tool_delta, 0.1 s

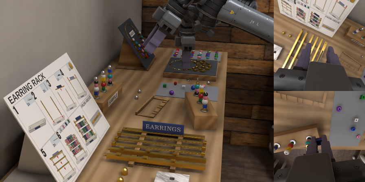R 197 491 1545, 0 100 0, 0 0 100, 13. L 41 328 1214, -57 82 -3, -5 -1 100, 40. Base. Camera 655, 0 36 93, 100 -1 0

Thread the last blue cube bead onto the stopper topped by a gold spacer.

R470465495500500496496 L500500500 B500500500
